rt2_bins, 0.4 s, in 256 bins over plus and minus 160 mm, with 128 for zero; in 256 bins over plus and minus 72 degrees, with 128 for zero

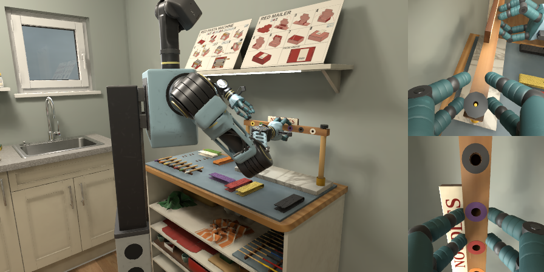R 600 184 1146, 87 50 1, 1 0 -100, 21, tips 18 -18 131, 19 19 131, -19 19 131, -19 -18 130. L 516 396 1191, 49 -60 -64, -77 -64 1, 16, tips 19 18 130, 19 -14 129, -19 -21 131, -19 21 131. Base. Camera -85 -911 1368, 25 95 -20, 96 -26 -2

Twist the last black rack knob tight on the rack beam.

0 128 128 128 128 128 128 241 128 128 128 128 128 128 128 128 128 128 128 128 129 128 128 129 128 140 192 128 133 128 128 122 129 128 122 130 128 135 129 128 128 128
